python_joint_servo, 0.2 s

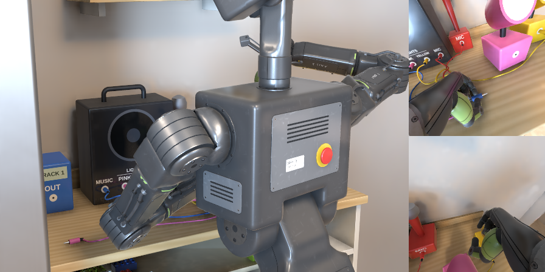R joints 133 80 -116 122 -123 82 -76, 479 -404 275, 42 15 -90, 56 -82 12, 13, tips 17 27 107, 17 67 108, 6 43 74, -10 40 66, -21 39 59. L joints 43 0 -79 100 11 -76 84, 364 -199 -4, -7 -38 -92, -98 21 -1, 0, tips 18 -35 106, 19 -55 108, 7 -44 68, -10 -40 60, -21 -41 54. Torso joints 459. Base. Camera -799 881 627, 73 -63 -25, -65 -76 0
right.servo_j([2.313, 1.402, -2.033, 2.131, -2.144, 1.428, -1.329])
right.gripper.move(0.013)
right.move_thumb(0.017, 0.027, 0.107)
right.move_index(0.017, 0.067, 0.108)
right.move_middle(0.006, 0.043, 0.074)
right.move_ring(-0.010, 0.040, 0.066)
right.move_little(-0.021, 0.039, 0.059)
left.servo_j([0.749, -0.001, -1.377, 1.747, 0.196, -1.328, 1.471])
left.gripper.move(0.000)
left.move_thumb(0.018, -0.035, 0.106)
left.move_index(0.019, -0.055, 0.108)
left.move_middle(0.007, -0.044, 0.068)
left.move_ring(-0.010, -0.040, 0.060)
left.move_little(-0.021, -0.041, 0.054)
torso.move(0.459)
base.move(0.000, 0.000, 0.000)

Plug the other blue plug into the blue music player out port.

right.servo_j([2.313, 1.402, -2.033, 2.130, -2.144, 1.428, -1.330])
right.move_index(0.018, 0.067, 0.108)
right.move_middle(0.006, 0.044, 0.074)
right.move_little(-0.021, 0.040, 0.059)
left.servo_j([0.748, -0.001, -1.378, 1.745, 0.197, -1.328, 1.470])
left.move_thumb(0.022, -0.062, 0.086)
left.move_index(0.025, -0.030, 0.087)
left.move_middle(0.007, -0.044, 0.065)
left.move_ring(-0.010, -0.040, 0.059)
left.move_little(-0.021, -0.041, 0.052)
